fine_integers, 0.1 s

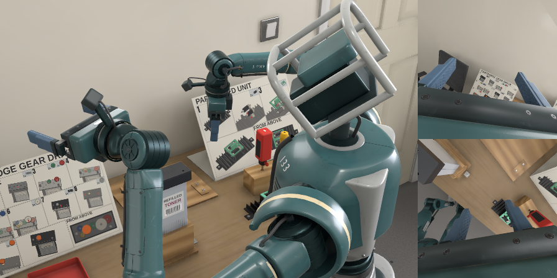R 422 -313 342, 8 0 -100, 40 -92 3, 64. L 474 295 679, 95 -30 -11, -30 -95 7, 110. Base. Camera -97 1033 1184, 32 -80 -52, -93 -37 0
42173,-31327,34181,30610,6430,1177,6358,47385,29499,67923,21580,-2652,19071,11000,0,0,0

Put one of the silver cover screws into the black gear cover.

43785,-33364,30761,30707,4774,3070,5709,47377,29492,67933,21578,-2646,19076,11000,-7,-5,3
